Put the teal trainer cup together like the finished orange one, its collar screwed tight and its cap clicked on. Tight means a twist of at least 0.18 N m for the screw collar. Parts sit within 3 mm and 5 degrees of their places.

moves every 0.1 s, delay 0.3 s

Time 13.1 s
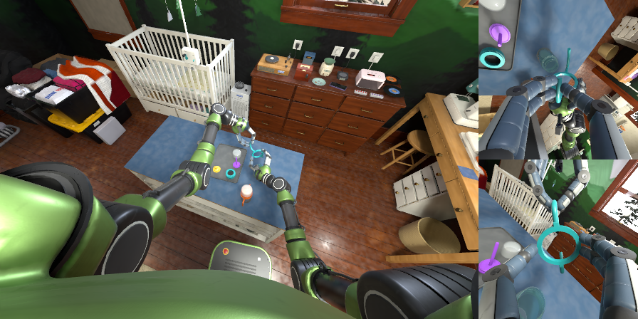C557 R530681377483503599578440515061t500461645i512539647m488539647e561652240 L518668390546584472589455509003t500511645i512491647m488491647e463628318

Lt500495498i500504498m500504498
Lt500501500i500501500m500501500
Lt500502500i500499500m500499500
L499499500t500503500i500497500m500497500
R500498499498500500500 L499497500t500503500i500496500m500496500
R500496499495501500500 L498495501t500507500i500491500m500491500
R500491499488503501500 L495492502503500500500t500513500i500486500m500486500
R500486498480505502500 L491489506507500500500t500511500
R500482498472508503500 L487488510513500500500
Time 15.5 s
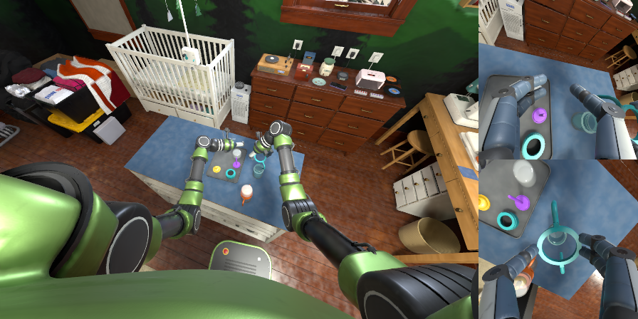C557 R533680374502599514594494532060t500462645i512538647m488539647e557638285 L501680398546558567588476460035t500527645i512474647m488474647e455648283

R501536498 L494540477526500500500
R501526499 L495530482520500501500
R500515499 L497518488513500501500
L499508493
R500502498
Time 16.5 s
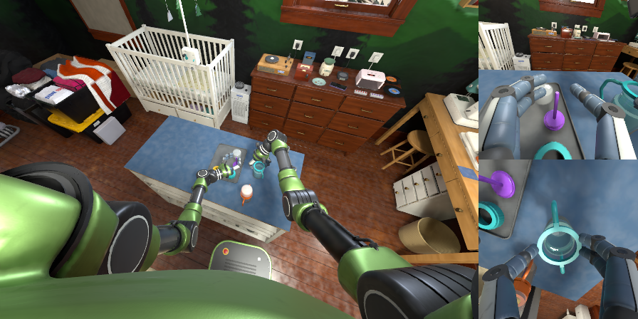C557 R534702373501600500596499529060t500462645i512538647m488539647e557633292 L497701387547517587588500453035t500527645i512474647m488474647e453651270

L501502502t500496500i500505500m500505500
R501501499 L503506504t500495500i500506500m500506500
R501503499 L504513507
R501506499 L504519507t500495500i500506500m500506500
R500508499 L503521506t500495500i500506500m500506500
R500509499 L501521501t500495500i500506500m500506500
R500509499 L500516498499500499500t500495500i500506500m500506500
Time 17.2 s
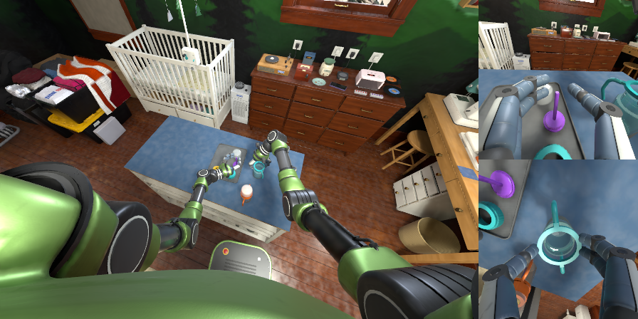C557 R534702373501600500596499529060t500462645i512538647m488539647e557633292 L498704388547517587588500453026t500523645i512479647m488479647e454651273

R500509498 L499511497t500495500i500506500m500506500
R500509498 L500506498t500495500i500506500m500506500
R500509498 L500502499t500495500i500506499m500506499
R500507499 Lt500495500i500506499m500506499
R500505499 Lt500499499i500501499m500502499
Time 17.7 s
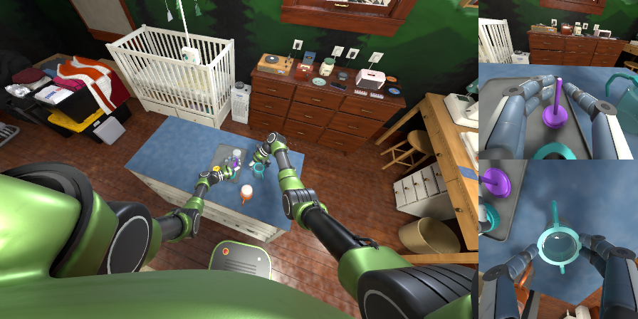C557 R534706373501600500596499529060t500462645i512538647m488539647e557632293 L499712389547517587588499453011t500515645i512487647m488487647e454649281

Lt500495497i500504498m500504498
R501501499 Lt500491496i500507497m500507497
Lt500489496i500508497m500508497
Lt500490496m500508497
hold
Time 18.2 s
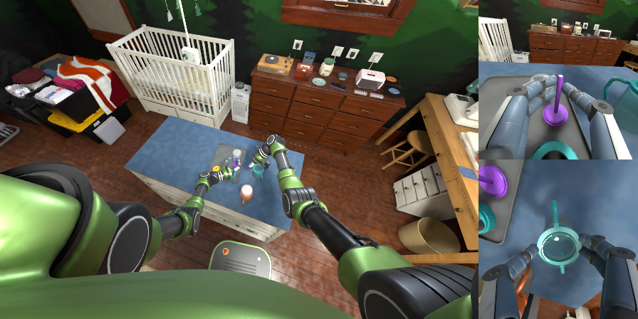C557 R534709373501600500596499529060t500462645i512538647m488539647e557631294 L499712389547517587588499453005t500513646i512491647m488491647e454649282

hold
R500499499t500505500i500495500m500495500 Lm500509496
R500498499t500501500i500500501m500500501
Rt500499500i500502500m500502500
R500497499t500497500i500503500m500503500
R500497499t500496500i500503500m500503500 L501495499
R500495499t500493500i500506500m500506500 L501490499498500499500
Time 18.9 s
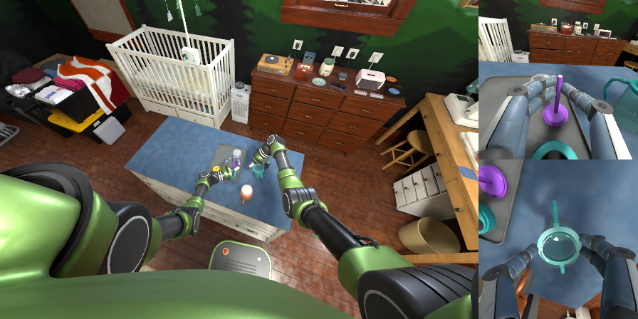C557 R534709373501600500596499529062t500461645i512540647m488540647e557631294 L499712389547517587588499453003t500511645i512491646m488491646e454649282

R500490499501500500500i500505500m500504500 L502483499493500497500
R500485498502500501500 L504477499487499495500
R498480497505501503500 L505476498479499491500
R496477496508502506500 L506477499472498489500
R494477494512504509500 L506481499467498487500
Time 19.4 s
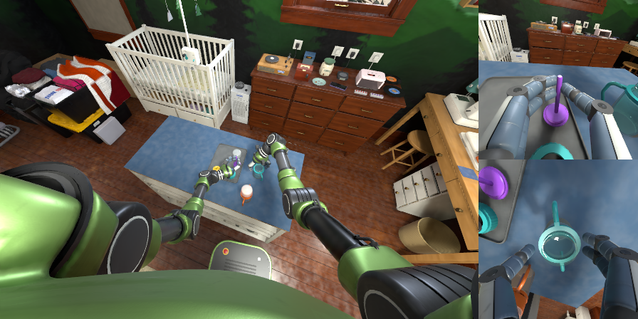C557 R534708373501600500596499529074t500454645i512545647m488545647e557631293 L499710389547519586588497453003t500511645i512491646m488491646e454649279

R492478493515505511500 L506483500465498486500
R491481492518506513500 L505486500463498485500
R489482492520506514500 L504488500463498485500
R488483491522506515500 L504488500462498485500
R488482491522506516500 L503489500462498485500
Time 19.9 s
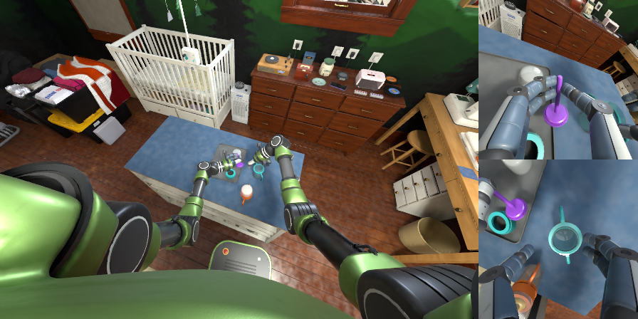C557 R531698372491598515597505524076t500453645i512546647m488546647e558639283 L501701389551547572585462464003t500511645i512491646m488491646e454650274

R488483491522506516500 L503490501462498485500
R488483491522506516500 L503491501462498485500
R488484491522507516500 L503491501462498485500
R488484491522507516500 L503492501462498485500
R488485492522507515500 L502492501463498485500
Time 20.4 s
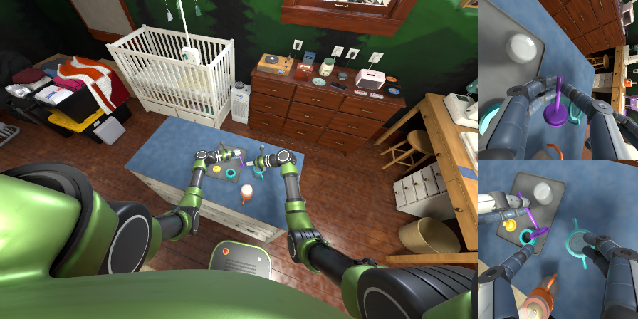C557 R526691369473585545596520520076t500453645i512546647m488546647e560648263 L503698389562566542574433497003t500511645i512491646m488491646e454649282

R489485492521506514500 L502493501463498486500
R490487493519505513500 L502493501465498487500
R492490494516505511500 L502494501468499488500
R495493495512504508500 L501495500475499490500
R497495496508503505500 L501496500482499493500
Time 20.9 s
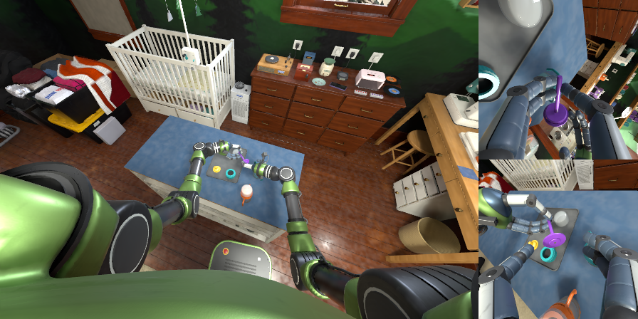C557 R520684367462560571592535519076t500453645i512546647m488546647e561652245 L504695389576564507557428538003t500511645i512491646m488491646e453643296

hold
R499498498502500502500
L500499499499500500500
hold
hold
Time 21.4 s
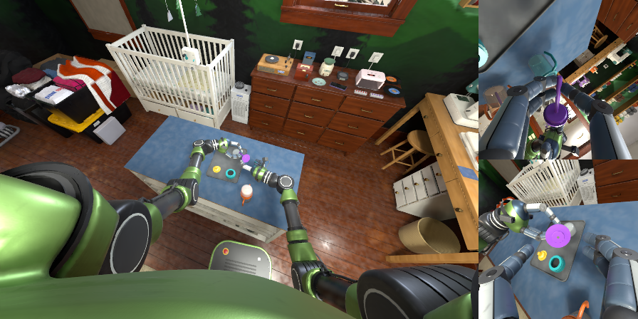C557 R518681366461546580589540520076t500453645i512546647m488546647e561652239 L505693389583554490549436560003t500511645i512491646m488491646e452638305

hold
R499500502t500506500i500496499m500496499
R497502506500499501500
R495505511500498501500i500495500m500495500
R493507515500497501500t500505500i500495500m500495500
R492508516t500505500i500495500m500495500
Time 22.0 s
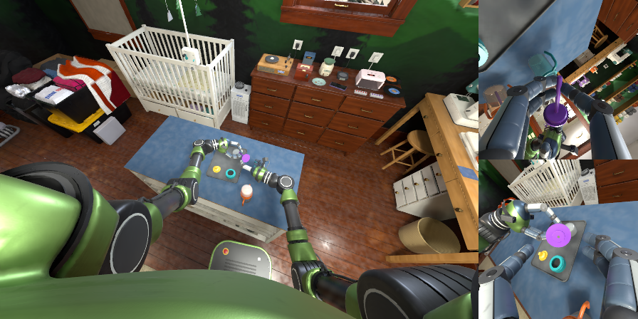C557 R518681366460545580589541521075t500454645i512546647m488545647e561652239 L505693389583554490549437560003t500511645i512491646m488491646e452638306

R492508515t500505500i500495500m500495500
R494506511t500505500i500495500m500495500
R496504507t500505500i500495500m500495500
R498502503t500505500i500495500m500495500
Rt500505500i500495500m500495500
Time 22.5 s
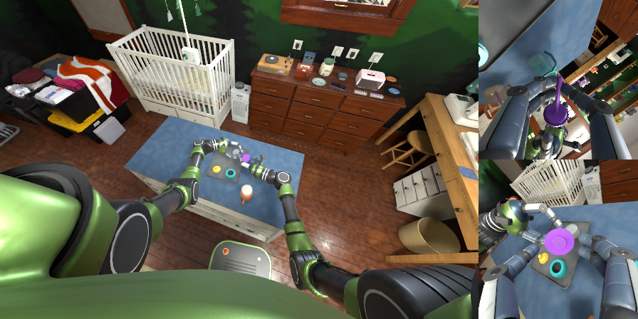C557 R515683371457545579588542523060t500462645i512539646m488539646e560652247 L505693389583554490549437560003t500511645i512491646m488491646e452638306

Rt500505500i500495500m500495500
Rt500505500i500495500m500495500
Rt500501500i500499500m500499500
Rt500505498i500496499m500496499
Rt500510497i500493498m500493498
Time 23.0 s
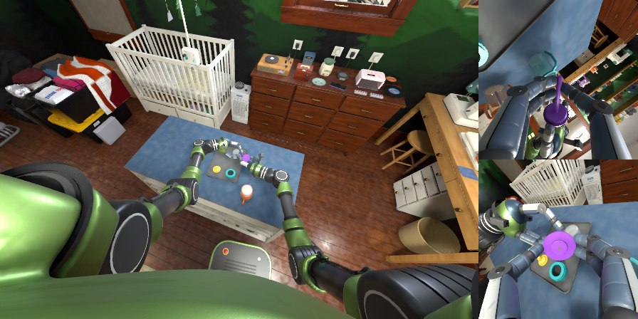C557 R514685374457545579588542524046t500469646i512531647m488531647e560651249 L505693389583554490549437560003t500511645i512491646m488491646e452638306

Rt500511497i500492498m500492498
Rt500511498i500492499m500491499
hold
Lt500496498i500504498m500504498
Ri500491498m500491498 L500500499t500501500i500501500m500501500
L499500499t500501500i500498500m500498500
L499499499t500502500i500497500m500497500
R502498499498500500500 L498498499t500503500i500496500m500496500
R504497499495500498500 L496497499t500508500i500491500m500491500
R508494499488501494500 L491497499502501502500t500515500i500484500m500484500
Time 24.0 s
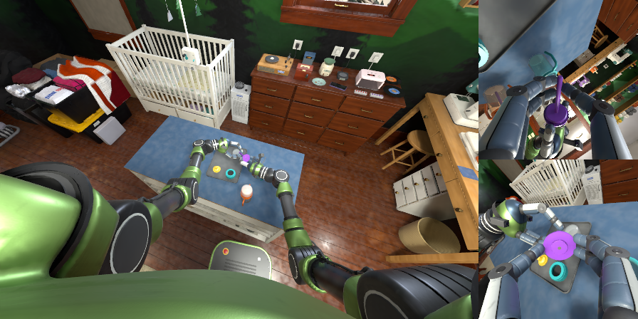C557 R514685374457545579588542523044t500470645i512531646m488531647e560651249 L505694389583554490549437560006t500513645i512490647m488490647e452638306

R513491499481502490500 L485497498504503505500t500512500
R518488499473502487500 L478500497508506510500
R522486500468503485500 L473504496513510515500
R524485501465504484500 L470510494516513519500
R525485500464504483500 L470515492519516522500
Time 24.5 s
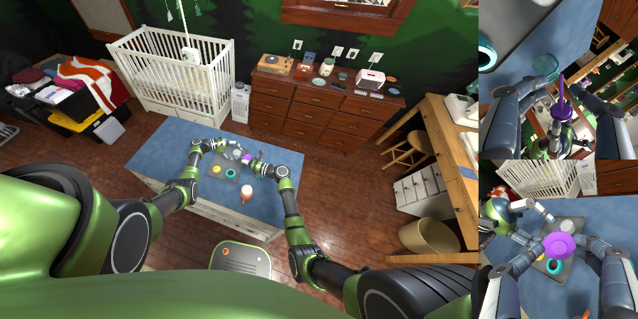C557 R517684374462559571591539517043t500470645i512531646m488531647e560651250 L501693389581557490552437557034t500527645i512475647m488475647e451638306

R525486500464504483500 L470519490520517524500
R525487500464504483500 L469520490520517525500
R522492499467504484500 L469520489520517525500
R519501499471503486500 L470519490521517525500
R513516499479502490500 L470520489521517525500
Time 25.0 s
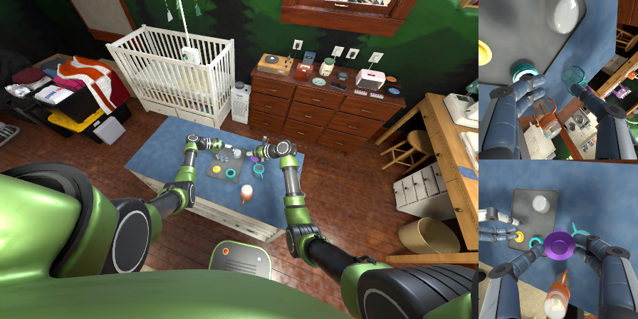C557 R527679373483593534598519497043t500470645i512531646m488531647e560647266 L488699386559580493578445529038t500528645i512473647m488472647e449639303

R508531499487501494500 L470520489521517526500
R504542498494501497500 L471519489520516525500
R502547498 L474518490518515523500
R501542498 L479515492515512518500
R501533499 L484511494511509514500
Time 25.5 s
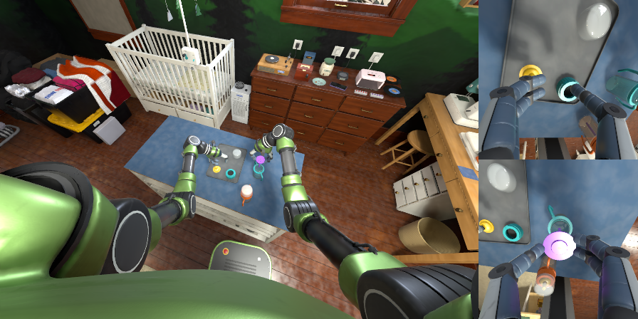C557 R534685373499600501600501490043t500470645i512531646m488531647e558638284 L474709383526596510597475494038t500528645i512473647m488472647e450644294

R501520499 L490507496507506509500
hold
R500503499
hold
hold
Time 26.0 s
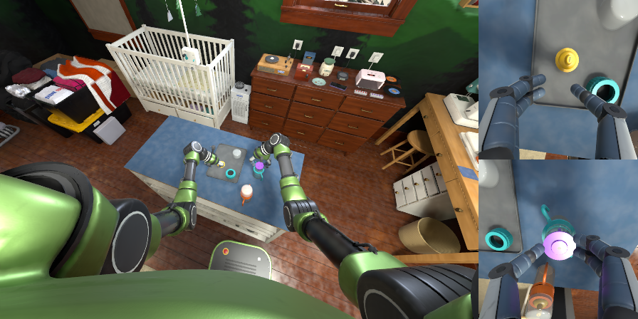C557 R534700373500600500599500490043t500470645i512531646m488531647e558638285 L466714381507597525597499477038t500528645i512473647m488472647e451647286

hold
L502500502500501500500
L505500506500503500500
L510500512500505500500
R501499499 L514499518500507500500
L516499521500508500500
